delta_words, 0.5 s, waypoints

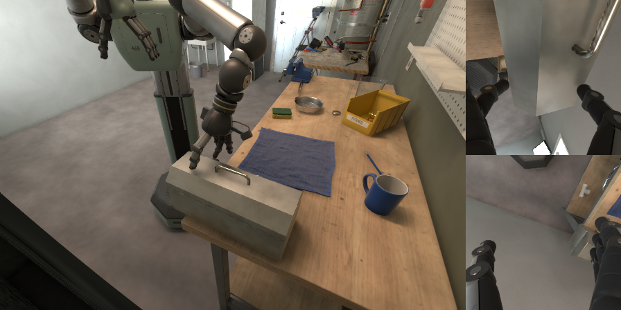R -305 144 668, 0 100 0, 100 0 -1, 126, tips 0 -75 145, 23 74 147, 0 74 147, -23 74 147. L -81 375 463, -36 92 -18, -45 -34 -82, 91, tips 0 55 145, 23 -100 131, 0 -54 146, -23 -100 131. Camera 527, -1 62 79, 100 1 0

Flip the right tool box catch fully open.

R left 1 up 1 away 2 L left 1 down 28 away 2 tipaway 0 open 2t500499500i500497497m500499500r500497497
